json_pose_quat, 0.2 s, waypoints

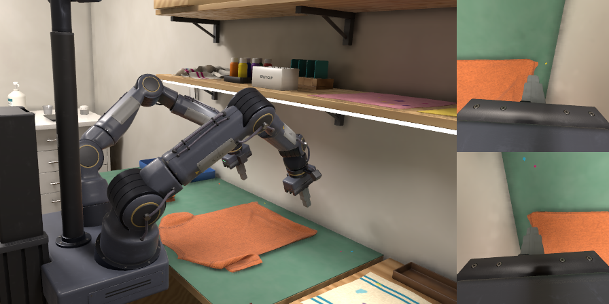R 673 -176 132, 41 0 -91, -91 1 -41, 0. L 673 160 132, 41 0 -91, 91 0 41, 0. Base. Camera -308 -1040 615, 58 78 -24, 80 -59 4
{"right": {"position": [0.673, -0.176, 0.132], "rotation": [0.148, -0.689, 0.694, -0.147], "gripper": 0.000}, "left": {"position": [0.673, 0.160, 0.132], "rotation": [0.147, 0.691, 0.693, 0.147], "gripper": 0.000}, "base": [0.000, 0.000, 0.000]}

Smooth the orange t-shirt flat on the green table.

{"right": {"position": [0.669, -0.176, 0.133], "rotation": [0.148, -0.683, 0.700, -0.147], "gripper": 0.015}, "left": {"position": [0.669, 0.160, 0.132], "rotation": [0.147, 0.685, 0.699, 0.146], "gripper": 0.015}}
